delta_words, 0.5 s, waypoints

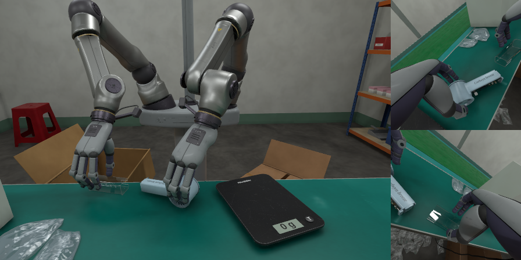R -259 331 534, 0 100 0, -23 0 -97, 47, tips 17 23 136, 26 85 138, 6 87 138, -15 89 134. L -35 313 478, -11 98 16, 46 -10 89, 72, tips 17 -8 137, 27 -96 138, 5 -97 138, -16 -97 134. Camera 1090, -1 35 94, 100 2 0

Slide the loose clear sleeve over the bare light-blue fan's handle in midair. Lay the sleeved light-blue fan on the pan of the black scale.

R down 17 open 9t500492501i500503500m500500500r500500500 L right 1 down 22 tipaway 0 open 1t500502500i500500500m500500500r500500500
